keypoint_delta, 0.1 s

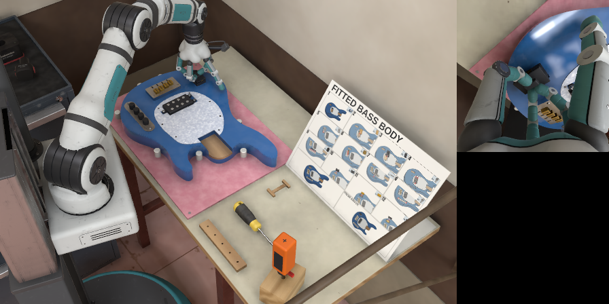R -135 1295 1513, -3 100 -4, -80 -4 -59, 10, tips 0 -16 132, 102 -33 138, 7 9 133, -7 9 133, -101 -33 138. Base. Camera 1354, -1 74 67, 100 2 0

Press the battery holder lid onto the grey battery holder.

R500508500491499494507500505t500502499i500500500m498498498r502498498l500500500 B500500500
